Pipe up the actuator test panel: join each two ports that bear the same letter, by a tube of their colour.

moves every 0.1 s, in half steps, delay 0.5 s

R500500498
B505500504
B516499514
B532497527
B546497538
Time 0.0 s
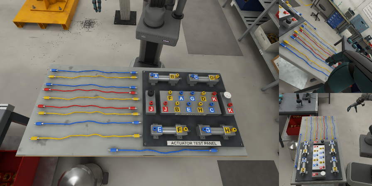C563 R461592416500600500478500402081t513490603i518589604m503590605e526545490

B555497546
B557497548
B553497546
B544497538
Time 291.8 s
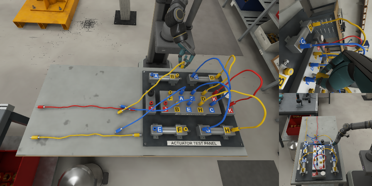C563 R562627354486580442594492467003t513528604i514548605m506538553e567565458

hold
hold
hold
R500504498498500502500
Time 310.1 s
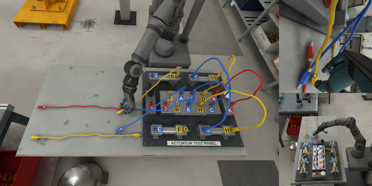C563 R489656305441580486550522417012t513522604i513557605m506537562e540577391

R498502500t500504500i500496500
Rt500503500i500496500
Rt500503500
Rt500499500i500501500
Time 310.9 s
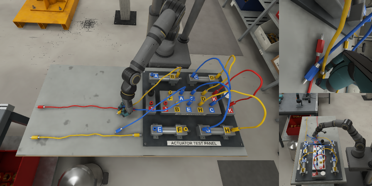C563 R486660304439578491551532420005t513527604i513551605m506537562e540580386

R500492500t501510497i502490497m500500497
R500480500
R500454498m500500497
R500430498
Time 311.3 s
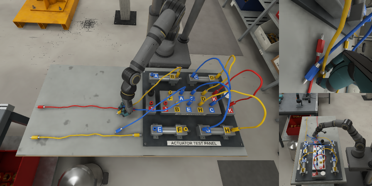C563 R486660304439578491551532420002t513529604i513550605m506537560e540580386

R500426500
R500436500m500500498
R500460500
hold
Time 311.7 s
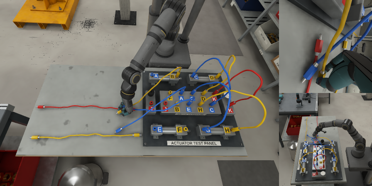C563 R486657304439578491551532420002t513529604i514550605m506537556e540579387

hold
hold
R508482496502498494500
R520462489502494488500
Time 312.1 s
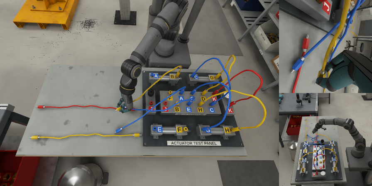C563 R486645304439578491551531420003t513529604i514550605m506537554e542577389

R541448478501490478500
R563446470501486470500
R587450461505484464500
R602456454507482462500
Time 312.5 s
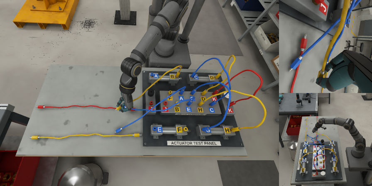C563 R486644304439579491552531420002t513529604i514550605m506537554e542577389

R614468454511482460500t502513496i502487495m500501499
R617478458513482460500t502516494i503484493
R619488466517482459500t502518493i503482492
R619494476519480459500t503521491i503480490
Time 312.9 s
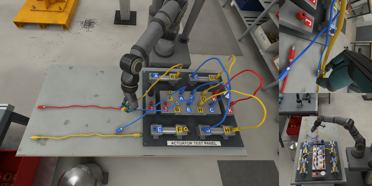C563 R497635299453588489562523425002t513529604i514550605m506537554e541578388

R616500494525478459500t503523489i502478488
R613502512529476461500t504524489i503477488
R603504532533474465500
R594506549537472467500
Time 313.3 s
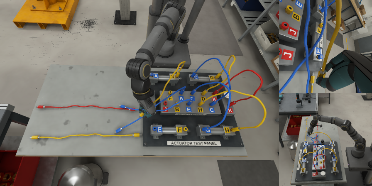C563 R518631292477597492574512434002t513529604i516550605m506538553e540583382

R582508563539472471500t503526488i505476488
R573510571539472475500
R561512570537474479500
R550516562531478483500
